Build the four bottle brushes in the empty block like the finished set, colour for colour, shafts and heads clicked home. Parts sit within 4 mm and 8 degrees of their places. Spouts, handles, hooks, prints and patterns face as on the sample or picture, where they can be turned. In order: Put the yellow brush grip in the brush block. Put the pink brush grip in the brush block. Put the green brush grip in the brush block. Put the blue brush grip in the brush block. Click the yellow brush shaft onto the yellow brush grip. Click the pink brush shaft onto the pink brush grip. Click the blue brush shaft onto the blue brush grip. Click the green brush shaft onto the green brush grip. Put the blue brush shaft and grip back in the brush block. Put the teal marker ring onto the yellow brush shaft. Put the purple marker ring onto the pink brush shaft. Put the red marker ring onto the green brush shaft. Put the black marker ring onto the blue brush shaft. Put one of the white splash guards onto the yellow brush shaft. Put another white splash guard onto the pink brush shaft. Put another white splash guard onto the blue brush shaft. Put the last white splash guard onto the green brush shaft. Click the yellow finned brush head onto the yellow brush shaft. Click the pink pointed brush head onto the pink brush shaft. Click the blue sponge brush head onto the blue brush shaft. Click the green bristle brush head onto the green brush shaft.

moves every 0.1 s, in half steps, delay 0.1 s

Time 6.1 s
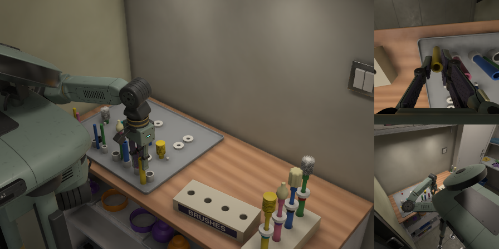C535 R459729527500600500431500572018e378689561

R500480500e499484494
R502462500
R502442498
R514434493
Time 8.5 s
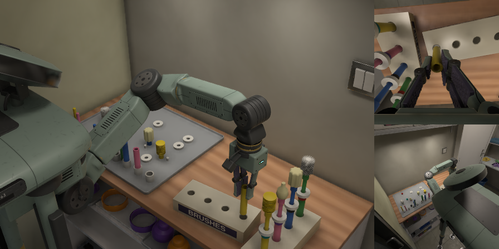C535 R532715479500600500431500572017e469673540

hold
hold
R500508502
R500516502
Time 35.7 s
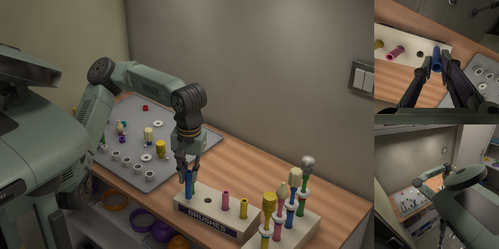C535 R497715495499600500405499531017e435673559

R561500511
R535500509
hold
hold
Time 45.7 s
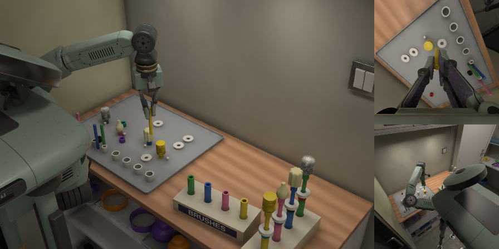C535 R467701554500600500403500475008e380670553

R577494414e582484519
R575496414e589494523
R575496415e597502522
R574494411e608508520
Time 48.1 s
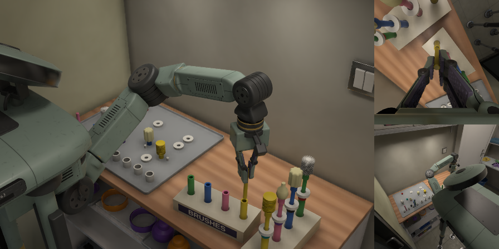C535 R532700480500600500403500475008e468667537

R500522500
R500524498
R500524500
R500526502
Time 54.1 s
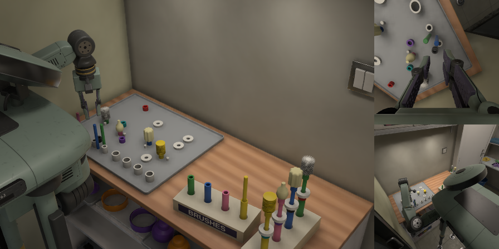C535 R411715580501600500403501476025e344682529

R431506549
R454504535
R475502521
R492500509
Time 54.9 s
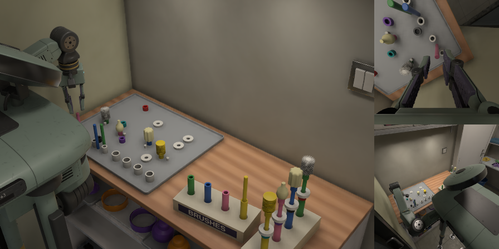C535 R398716590500600500403500475025e341682525

R500522500
R500538500
R500546500
R500542500
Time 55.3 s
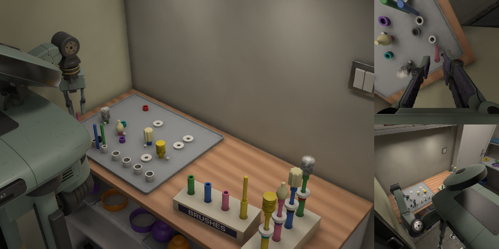C535 R398722590500600500403500475025e340684525

R500530500
R500516500
hold
hold
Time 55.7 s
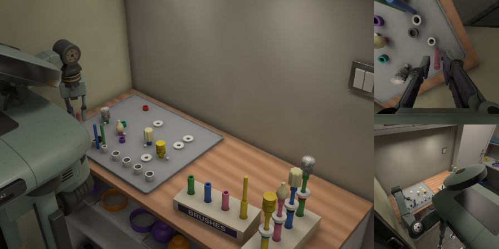C535 R398728590500600500403500475025e339688525

hold
R500500500500500500475
hold
hold
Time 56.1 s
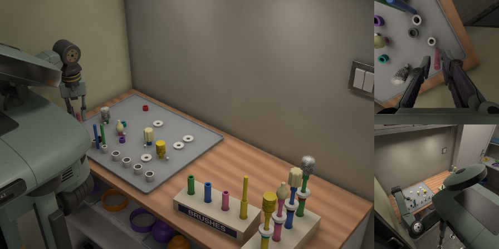C535 R398727590500600500403500475021e339688525

hold
hold
hold
hold
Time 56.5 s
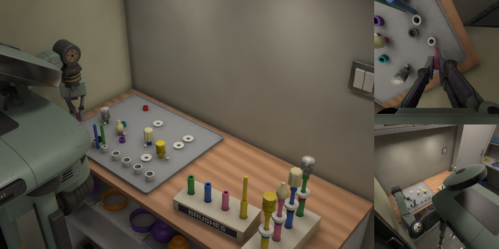C535 R398728590500600500403500475009e339688525

hold
R500492500
R500478500
R502460498
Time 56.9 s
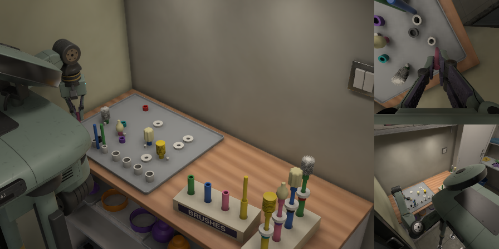C535 R398726590500600500403500475008e339687525

R504442499
R521436498
R548440494e531456519
R579450486e539460531
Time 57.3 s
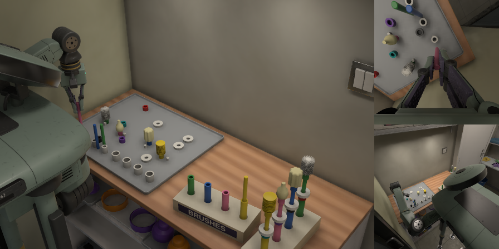C535 R401715590500600500403500475008e341682526

R599464478e542474542
R606478471e544492552
R608486463e544498552
R603490456e545496548
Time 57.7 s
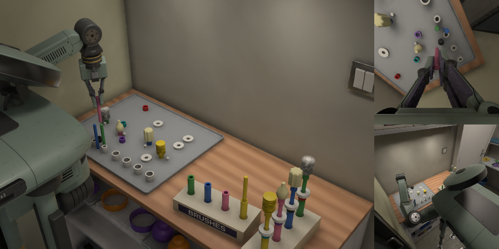C535 R423708583499600500403499475008e352676537

R605490448e549496547
R600492443e550496545
R597492436e555494542
R590490433e554486534
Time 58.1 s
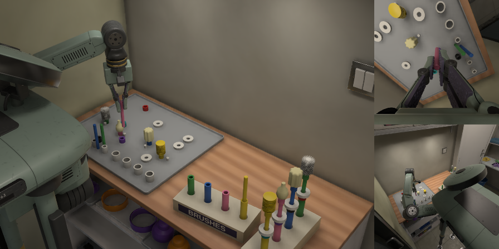C535 R442706573499600500403500475008e361675544

R586490428e559484533
R583490423
R580492421
R578490418e567478522
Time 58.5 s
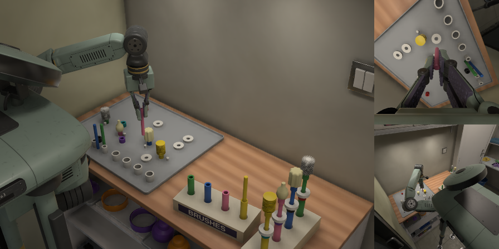C535 R460704557499600500403500475008e373671550

R577490416e576488528
R575492415e583496532
R573490413e590494527
R571490413e596496522
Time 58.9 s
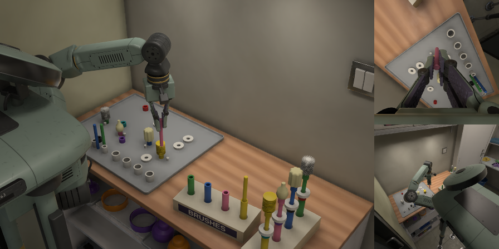C535 R475702540500600500403500475008e389667555

R572490411e605498518
R574490409e615504516
R574490411e614496503
R573492413e615500495
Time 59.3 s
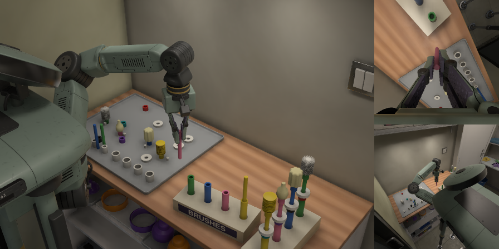C535 R490700521500600500403500475008e410667559

R573492413e613496485
R575492415e617506479
R579492416e613498466
R578496422e606502461
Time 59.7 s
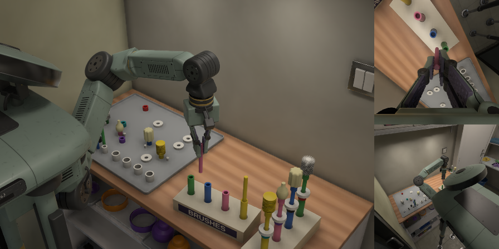C535 R505698502499600500403499475008e435666555

R572498431e596510463
R558504449e574512468
R537510469e541506480
R520508484
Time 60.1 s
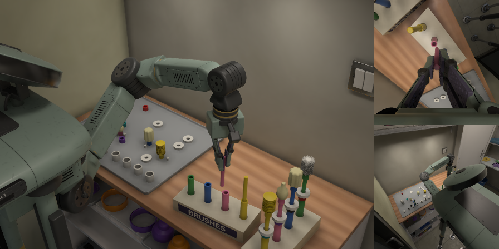C535 R519698489499600500403499475008e455667547

R508504493
hold
hold
R500500502
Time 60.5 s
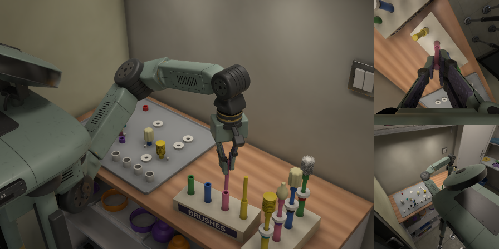C535 R520699488500600500403500475008e457667545

R500504502
R499512504
R499518504
R500522502
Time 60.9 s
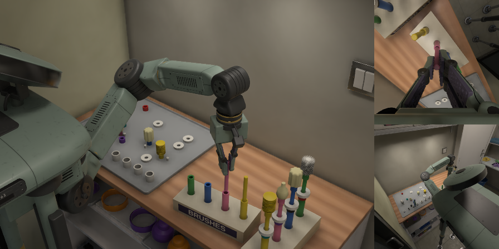C535 R520701488500600500403500475008e457668546

R500524500
R500524500
R500526500
R498528500
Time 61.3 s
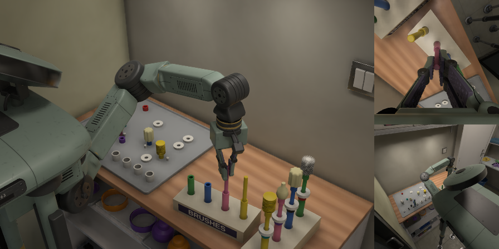C535 R520706488500600500403500475008e457670547

R500526500
R500530502
R502534502
hold
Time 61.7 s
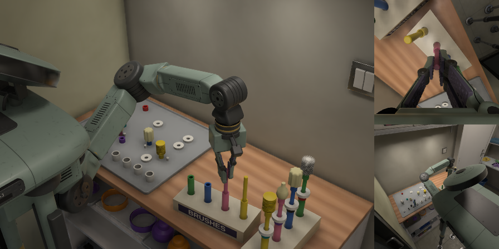C535 R520707488501600500403501475008e457671548

R502524502
R502508502
R502496502
R502488502
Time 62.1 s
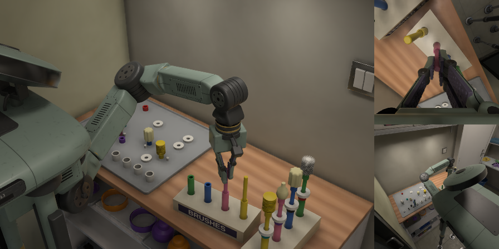C535 R520707488500600499403500475007e457671548

R500484500
R500488500
hold
hold
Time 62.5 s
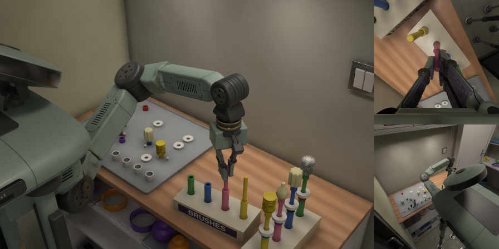C535 R520705488500600500403500475007e457670548

R500508500
R500514500
hold
R500504500
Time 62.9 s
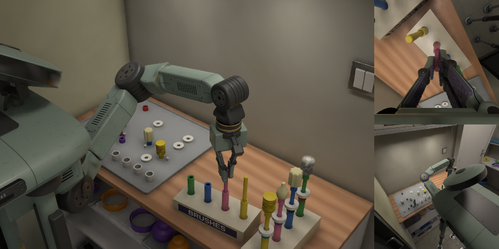C535 R520707488500600500403500475007e457671548

hold
hold
R500500500500500500518
hold
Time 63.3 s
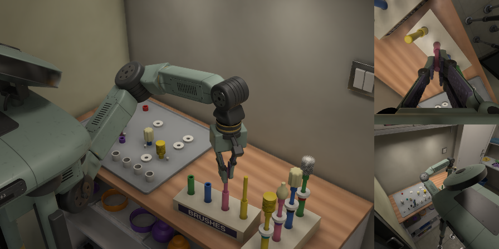C535 R520707488500600500403500475007e457671548

hold
hold
hold
hold
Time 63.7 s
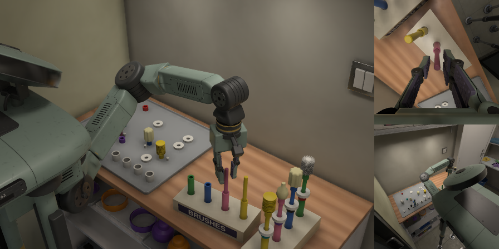C535 R520707488500600500403500475025e457671548

R500496500
R500486500
R499472504
R497454516
